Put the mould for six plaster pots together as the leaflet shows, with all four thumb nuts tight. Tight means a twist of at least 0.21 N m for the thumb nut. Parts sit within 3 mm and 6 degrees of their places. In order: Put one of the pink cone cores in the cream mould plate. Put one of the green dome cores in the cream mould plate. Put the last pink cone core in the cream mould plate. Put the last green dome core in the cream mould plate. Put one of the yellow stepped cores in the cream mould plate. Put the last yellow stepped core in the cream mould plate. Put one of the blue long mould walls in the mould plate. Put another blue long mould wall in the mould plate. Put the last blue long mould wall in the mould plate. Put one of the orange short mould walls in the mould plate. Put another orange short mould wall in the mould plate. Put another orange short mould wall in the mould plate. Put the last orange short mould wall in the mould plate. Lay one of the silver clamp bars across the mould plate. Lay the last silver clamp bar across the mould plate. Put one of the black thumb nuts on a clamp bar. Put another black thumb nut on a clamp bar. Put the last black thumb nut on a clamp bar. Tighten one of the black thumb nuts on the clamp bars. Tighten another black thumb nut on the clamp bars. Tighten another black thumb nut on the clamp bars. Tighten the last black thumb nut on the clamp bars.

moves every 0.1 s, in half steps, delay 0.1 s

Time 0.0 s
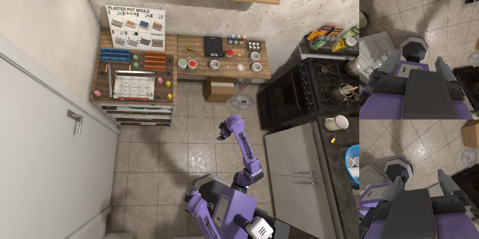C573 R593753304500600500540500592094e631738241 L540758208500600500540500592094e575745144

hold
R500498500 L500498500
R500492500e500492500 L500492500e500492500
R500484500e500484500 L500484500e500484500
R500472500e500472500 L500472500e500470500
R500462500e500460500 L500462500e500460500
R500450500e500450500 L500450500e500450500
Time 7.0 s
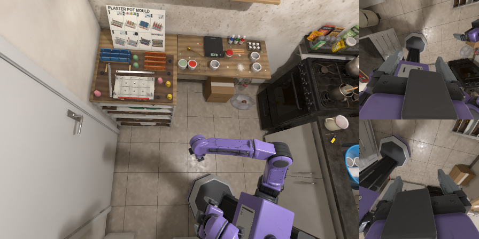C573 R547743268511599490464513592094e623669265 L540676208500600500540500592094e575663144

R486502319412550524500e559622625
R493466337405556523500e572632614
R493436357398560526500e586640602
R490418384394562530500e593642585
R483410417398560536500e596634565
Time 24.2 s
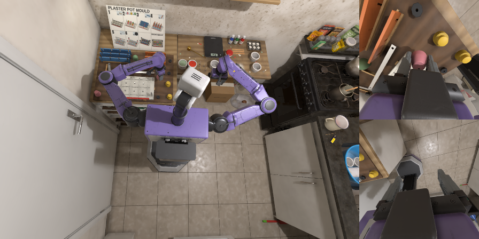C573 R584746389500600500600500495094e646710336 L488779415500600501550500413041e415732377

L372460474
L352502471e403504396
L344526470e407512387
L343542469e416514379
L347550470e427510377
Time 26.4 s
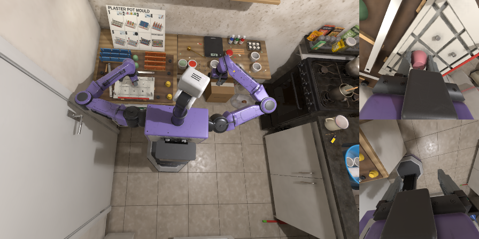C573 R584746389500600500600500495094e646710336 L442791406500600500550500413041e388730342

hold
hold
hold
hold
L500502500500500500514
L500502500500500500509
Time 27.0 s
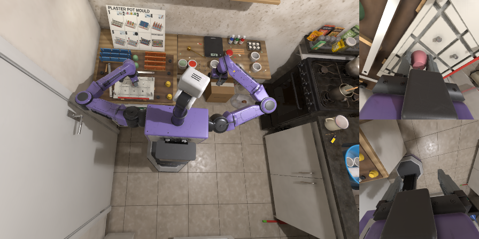C573 R584746389500600500600500495094e646710336 L442793406500600500550500413041e388730342

hold
hold
L500486500
L500466500
L498436509
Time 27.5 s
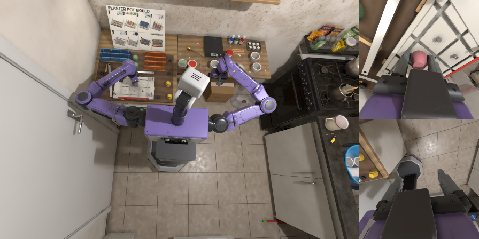C573 R584746389500600500600500495094e646710336 L442793406500600500550500413050e388730342

L499410524
L499412554500500500505
L499438594e533506573
L498468629
L497490650
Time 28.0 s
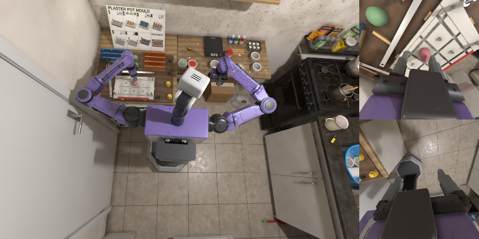C573 R584746389500600500600500495094e646710336 L442779415500600500550500413055e390728346

L496502658
L495508659e580514606
L498520636e577516591
L499540597e560526563
L499548554
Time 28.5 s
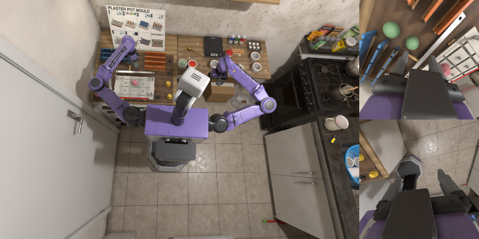C573 R584746389500600500600500495094e646710336 L441780443501600499550499413055e403731366

L498538526
hold
hold
hold
hold
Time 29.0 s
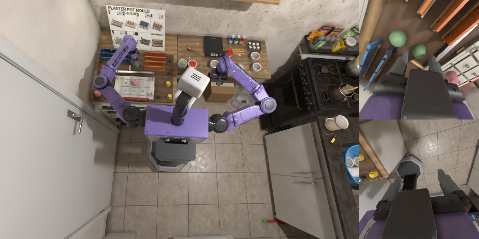C573 R584746389500600500600500495094e646710336 L441785447500600500550500413055e407734371

L500526500502502501500
L500552500
L500568497
L501568498
L500548500
hold
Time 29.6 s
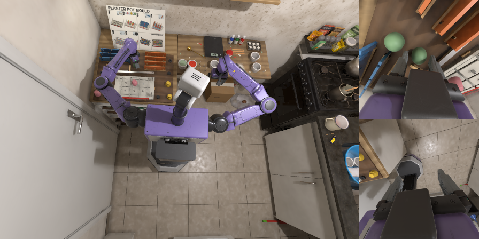C573 R584746389500600500600500495094e646710336 L441793447500600500549500413055e407737370

hold
hold
hold
L500500500500500500460
L500500500500500500460
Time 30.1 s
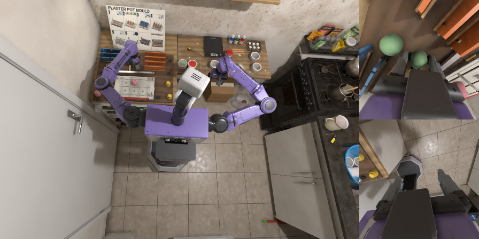C573 R584746389500600500600500495094e646710336 L441797447500600501549501413055e408738370

L500500500500500500460
L501500498500500500490
L501500498500500500490
L501500498500500500490
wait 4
L499472494
L499442484e484480488
L499408452e463472467
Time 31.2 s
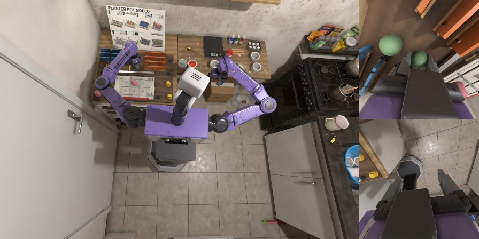C573 R584746389500600500600500495094e646710336 L441797447500600500549500413041e408738370

L501394413
L502408371
L501428343
L503450324
L501462316
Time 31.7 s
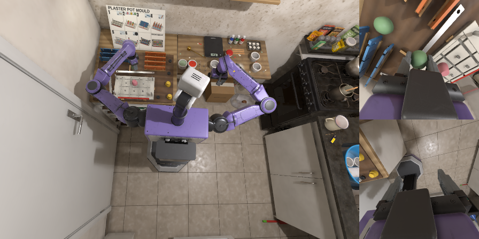C573 R584746389500600500600500495094e646710336 L441780432500600502549502413041e397731360

L504474312
L504488315
L504528342
L503568380
L503584427
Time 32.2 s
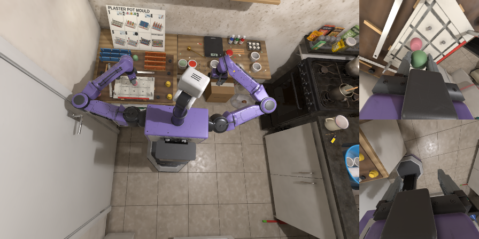C573 R584746389500600500600500495094e646710336 L441776399499600502549502413041e386726335

L502578461
L502550484
hold
hold
hold
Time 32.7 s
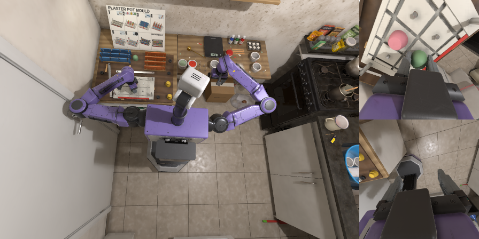C573 R584746389500600500600500495094e646710336 L442788390500600500549500413041e385726328

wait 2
L499502502
L497504500
L497512500
L498520499
L500526500
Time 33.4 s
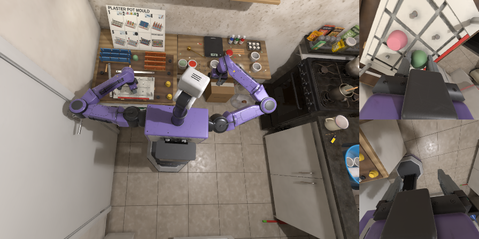C573 R584746389500600500600500495094e646710336 L442789390500600500549501413041e385727328

L500528500
hold
L500512500
hold
hold
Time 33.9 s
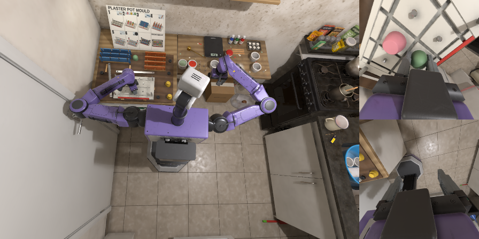C573 R584746389500600500600500495094e646710336 L442793390500600500549501413041e385727329

hold
L500504500500500500514
L500504500500500500510
hold
L500500500
L500484500
L498456499500498500500
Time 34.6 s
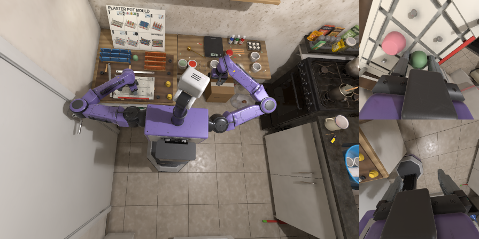C573 R584746389500600500600500495094e646710336 L442794390500600500549500413051e385727329

L488420499501486498500
L470390497501466498500
L448388496501440498505e497480448
Re498496499 L428414493502418497500e496478432
L412450491502400497500
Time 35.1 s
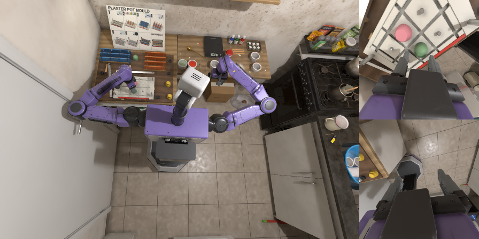C573 R584746389500600500600500495094e646710336 L438780390500600501560501420051e384725324

L403478489502392497500
L400492490504388498500
L400498490504386498500
L400500490504386501500
L397502490504386501500
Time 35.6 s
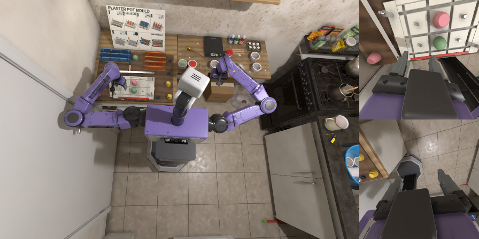C573 R584746389500600500600500495094e646709336 L422774388501600504597500474056e385722310

L397502490504386501500
L397502490504386501500
L397502490505388504500
L397500487505388504500
L397500487504388505500
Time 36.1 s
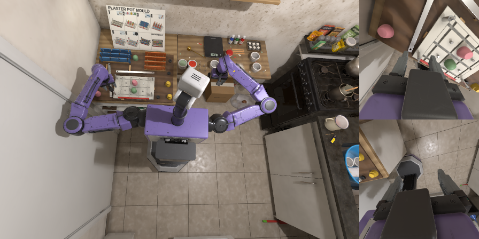C573 R584746389500600500600500495094e646709336 L403774386497600506589500546056e387719301

L397502487504386505500
L397508487504386505500
L397520487504386505500
L410538487501400506500
L430560490501424506500
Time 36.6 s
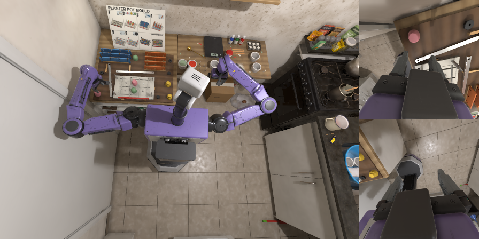C573 R584746389500600500600500495094e646709336 L384775384490599503536500593056e388716298

L458562493500450503500
L477548498
hold
hold
hold
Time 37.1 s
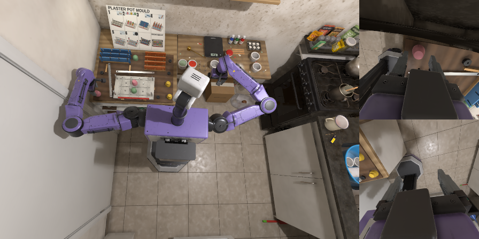C573 R584746389500600500600500495094e646709336 L374785383488599500501500600056e387716300

hold
hold
L501526498
L501550498
L502566497
L501566498
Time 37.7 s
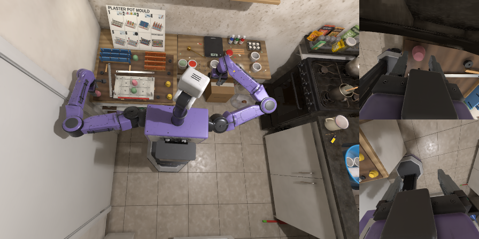C573 R584746389500600500600500495094e646709336 L374787382488599500500500600056e387716301

L500548500
hold
hold
hold
hold
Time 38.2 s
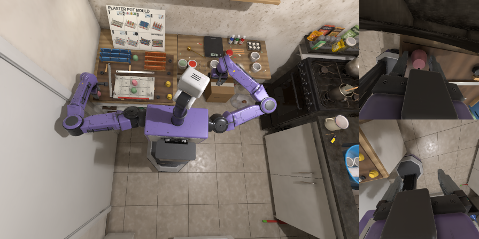C573 R584746389500600500600500495094e646709336 L374796382488599500501500600056e386717302

L500500500500500500460
L500500500500500500460
L500500500500500500460
L500500500500500500490
L500500500500500500490
L500500500500500500490
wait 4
L503476500
L506450499500504500500
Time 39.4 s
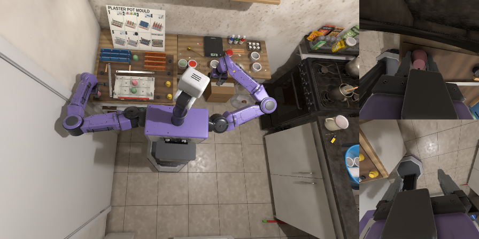C573 R584746389500600500600500495094e646709336 L374796382488599500501500600041e386717302

L520412503500512500500
L542388507500524500500
L576386512500542500500
L606402515499560502500
L633428520499576502500
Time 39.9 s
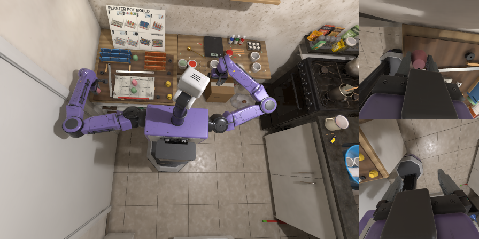C573 R584746389500600500600500495094e646709336 L379782383488599502510500600041e387716299

L649448522499586502500
L660464523498590499500
L663476523498592499500
L660500523498590499500
L647530521498582499500
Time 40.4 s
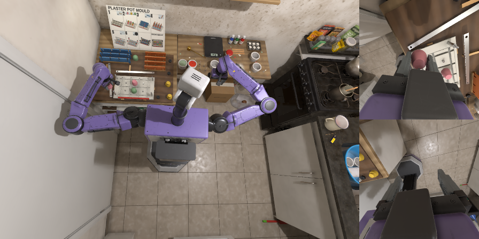C573 R584746389500600500600500495094e646709336 L405771387489599507558500582041e386717303

L609568515501560498500
L567594508501538498500
L530592503501518498500
L511576498
L504548498
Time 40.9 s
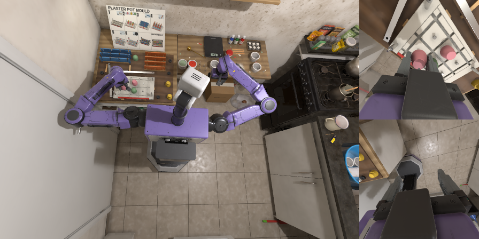C573 R584746389500600500600500495094e646709336 L425782390493599510584501554041e384721314

hold
hold
L500502500
hold
hold
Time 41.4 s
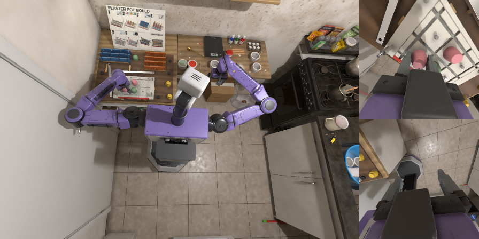C573 R584746389500600500600500495094e646709336 L425788390493599510585500553041e384722314

hold
L500502500
L498510499
L498518499
L498526499
L500528500
hold
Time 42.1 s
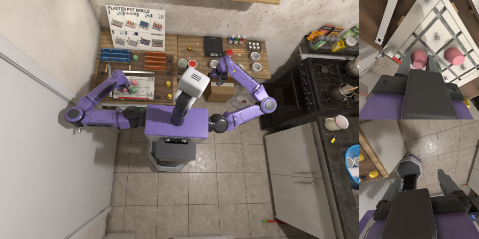C573 R584746389500600500600500495094e646709336 L425790390493599510584500554041e384722314

L500512500
hold
hold
hold
L500502500500500500514
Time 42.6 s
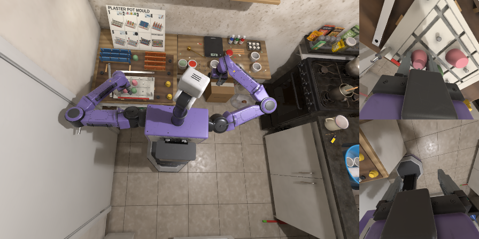C573 R584746389500600500600500495094e646709336 L425793390493599510584500553041e384722315

L500502500500500500510
hold
hold
L501496498
L501476498e501492496
L500450503e500488493
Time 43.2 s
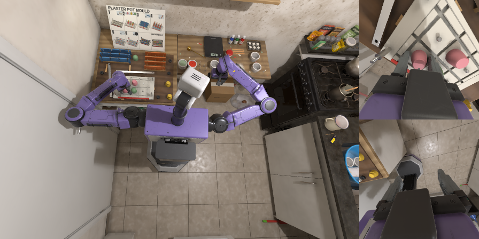C573 R584746389500600500600500495094e646709336 L425793390493599510585500553051e384722315

L503422520500498500500
L507406540498496499505
L515422579497494498500
L522448617494492498500
L526474645492490497500
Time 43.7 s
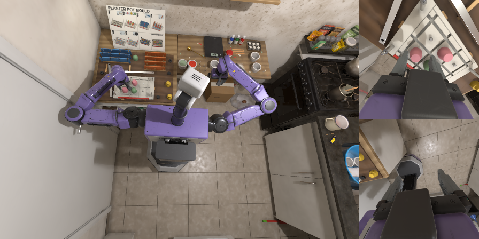C573 R584746389500600500600500495094e646709336 L426780394494599510584500555056e384722318

L531488658494488495500
L533492663495486496500
L534494661495486496500e566536652
L533494663495486496500e581532649
L533496663495486496500e592524640
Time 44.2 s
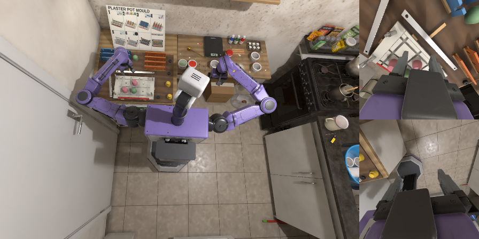C573 R584746389500600500600500495094e646709336 L431777422496600505579500561056e391730348

L531496664498486496500e606516635
L531498661498486496500e619504628
L529510654498488496500e632500617
L526526638498488496500e639498605
L519548597e609510572
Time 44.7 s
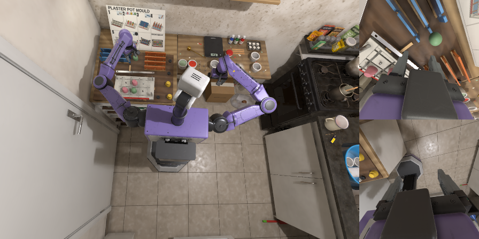C573 R584746389500600500600500495094e646709336 L436776452499600500574500568056e410733373

L511562556e565518537
L505554524
L498534509503500502500
hold
hold
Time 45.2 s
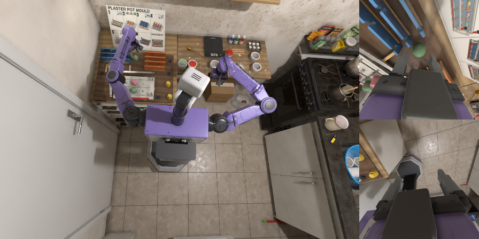C573 R584746389500600500600500495094e646709336 L439785465500600499571500570056e424735382

L500502500
hold
hold
L498526499
L497552498
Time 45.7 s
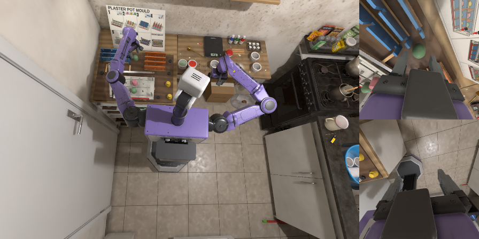C573 R584746389500600500600500495094e646709336 L439785465500600500571500570056e424736382

L498568499
L498568499
L499548502
hold
hold
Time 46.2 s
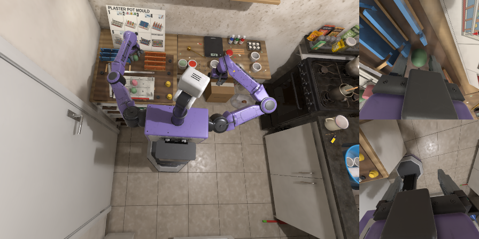C573 R584746389500600500600500495094e646709336 L438795465500600500571500570056e425739382

hold
hold
L500500500500500500460
L500500500500500500460
L498500499500500500460
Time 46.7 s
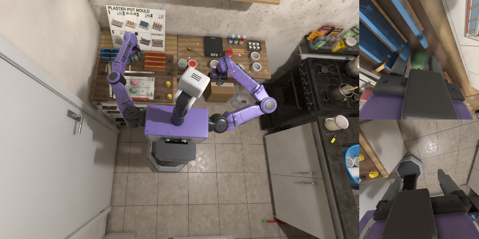C573 R584746389500600500600500495094e646709336 L438797465500600500571500570042e425739382

L500500500500500500490
L500500500500500500490
L500500500500500500490
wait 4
L502476491500502500500
L507450478500510500500e469492484
L519428444500526500500e437488465
L531422406500546500500e412492444
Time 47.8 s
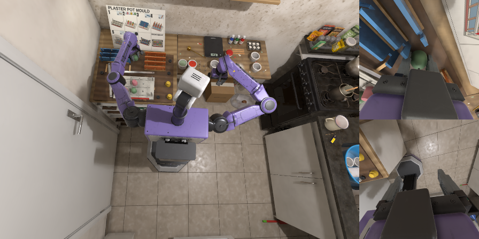C573 R584746389500600500600500495094e646709336 L439795464499600500572500569041e423739381

L542436369500562500500e397492427
L548454346497574500500e400496417
L554472333496580499500e411494418
L556482329494582501500e423494419
L557484328496584499500e433492422
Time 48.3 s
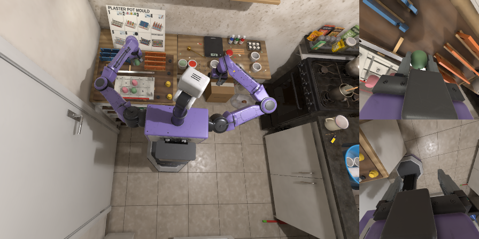C573 R584746389500600500600500495094e646709336 L446783443499600502592500539041e406738369

L556490329497582500500e444490428
L552504341497576500500e455494436
L544526363497566500500e465502443
L531540403496546499500
L519546444
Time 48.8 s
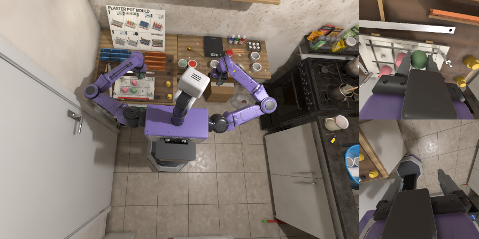C573 R584746389500600500600500495094e646709336 L456782413499600502599501490041e395736355

L508536476
hold
L501510498500502500500
hold
L501500498
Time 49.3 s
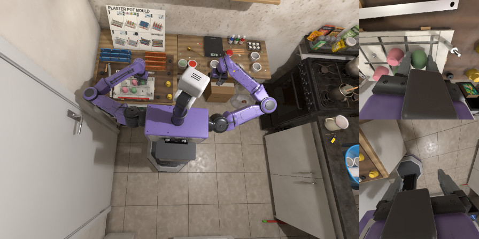C573 R584746389500600500600500495094e646709336 L458788406500600500598500479041e394738352

hold
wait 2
L501502498
L501510498
L501520498
L500526500
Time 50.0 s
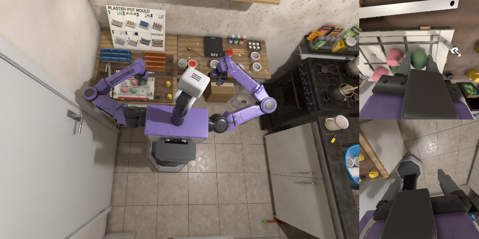C573 R584746389500600500600500495094e646709336 L458789406500600500598500478041e394738352

L500528500
L501522498
hold
hold
hold
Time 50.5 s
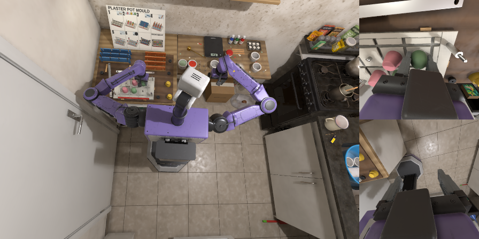C573 R584746389500600500600500495094e646709336 L458793406500600500598500478041e394739352

hold
L501502498500500500514
L501502498500500500510
hold
hold
L500484500
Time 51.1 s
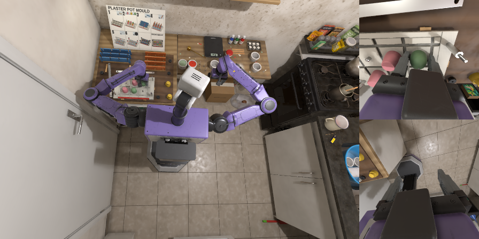C573 R584746389500600500600500495094e646709336 L458793406500600500598500478051e394739352

L500456500
L510418500500498500500e503482512
L529384502500496500500
L568386503500492500505
L614420506500486500500
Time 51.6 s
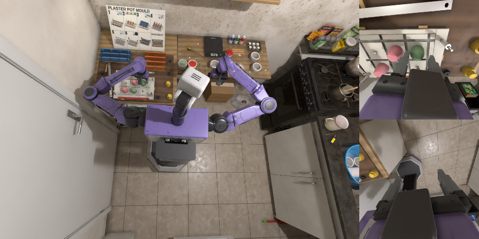C573 R584746389500600500600500495094e646709336 L460782406500600500598500480053e394737353

L652460507499482502500e590492616
L676488510499478502500e613500623
L684506509500478500500e632506617
L682520507500478500500e640510603
L658540504501480498500e625520577
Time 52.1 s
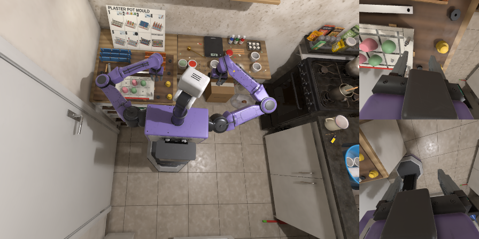C573 R584746389500600500600500495094e646709336 L488775408499600500600501491056e410735373

L613564503501486498500e591536546
L567568501e553540520
L532552501
L513530500501498498500
L503512500
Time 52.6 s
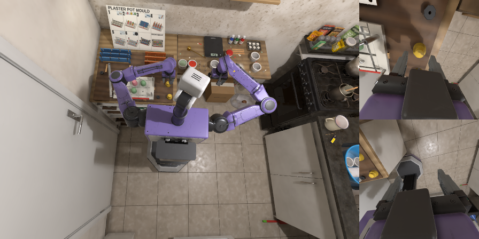C573 R584746389500600500600500495094e646709336 L506785408499600500600501499056e427739383

hold
hold
L500500500
L499514502
L499538502
L499558502e500538490
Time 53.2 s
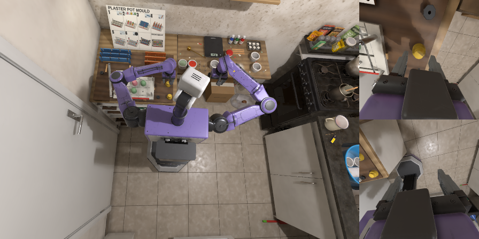C573 R584746389500600500600500495094e646709336 L506786408500600500600500499056e427740383

L499566502e500544487
L500556500
L500538500
hold
hold
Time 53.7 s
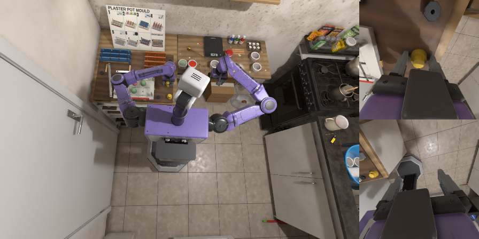C573 R584746389500600500600500495094e646709336 L506796409500600500600500499056e427747381

hold
hold
L500500500500500500460
L500500500500500500460
L500500500500500500460
